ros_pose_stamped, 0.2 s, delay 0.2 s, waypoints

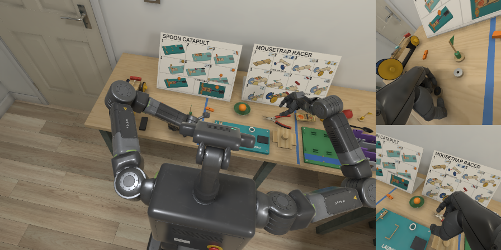R 517 -280 209, 0 41 -91, 100 0 0, 19, tips 15 23 124, 15 71 126, 6 43 74, -10 41 66, -22 40 59. L 454 159 -4, 0 0 -100, -72 -70 0, 20, tips 16 -22 106, 17 -72 107, 6 -44 74, -10 -40 66, -21 -39 60. Base. Camera -185 18 1023, 55 9 -83, 19 -98 2
right_pose: {position: {x: 0.5167, y: -0.2797, z: 0.2086}, orientation: {x: -0.691, y: -0.692, z: -0.148, w: 0.148}}
right_gripper: {position: 0.0189}
right_thumb: {thumb_x: 0.0148, thumb_y: 0.0231, thumb_z: 0.1241}
right_index: {index_x: 0.0151, index_y: 0.0708, index_z: 0.1255}
right_middle: {middle_x: 0.0065, middle_y: 0.0432, middle_z: 0.0740}
right_ring: {ring_x: -0.0099, ring_y: 0.0408, ring_z: 0.0661}
right_little: {little_x: -0.0215, little_y: 0.0395, little_z: 0.0591}
left_pose: {position: {x: 0.4538, y: 0.1594, z: -0.0041}, orientation: {x: -0.922, y: 0.388, z: 0.002, w: 0.001}}
left_gripper: {position: 0.0203}
left_thumb: {thumb_x: 0.0164, thumb_y: -0.0223, thumb_z: 0.1062}
left_index: {index_x: 0.0169, index_y: -0.0717, index_z: 0.1073}
left_middle: {middle_x: 0.0064, middle_y: -0.0436, middle_z: 0.0742}
left_ring: {ring_x: -0.0096, ring_y: -0.0403, ring_z: 0.0662}
left_little: {little_x: -0.0214, little_y: -0.0392, little_z: 0.0598}
base: {forward: 0.0000, left: 0.0000, turn_left: 0.000}

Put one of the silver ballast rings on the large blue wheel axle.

right_pose: {position: {x: 0.5169, y: -0.2802, z: 0.2091}, orientation: {x: -0.691, y: -0.693, z: -0.146, w: 0.146}}
right_gripper: {position: 0.0188}
right_thumb: {thumb_x: 0.0149, thumb_y: 0.0229, thumb_z: 0.1241}
right_index: {index_x: 0.0150, index_y: 0.0706, index_z: 0.1256}
right_middle: {middle_x: 0.0064, middle_y: 0.0430, middle_z: 0.0735}
right_ring: {ring_x: -0.0099, ring_y: 0.0408, ring_z: 0.0663}
right_little: {little_x: -0.0213, little_y: 0.0395, little_z: 0.0584}
left_pose: {position: {x: 0.4532, y: 0.1603, z: -0.0043}, orientation: {x: -0.922, y: 0.388, z: 0.001, w: 0.000}}
left_gripper: {position: 0.0086}
left_thumb: {thumb_x: 0.0174, thumb_y: -0.0319, thumb_z: 0.1062}
left_index: {index_x: 0.0180, index_y: -0.0620, index_z: 0.1081}
left_middle: {middle_x: 0.0064, middle_y: -0.0434, middle_z: 0.0735}
left_ring: {ring_x: -0.0096, ring_y: -0.0403, ring_z: 0.0663}
left_little: {little_x: -0.0207, little_y: -0.0390, little_z: 0.0586}
base: {forward: 0.0008, left: 0.0005, turn_left: 0.000}
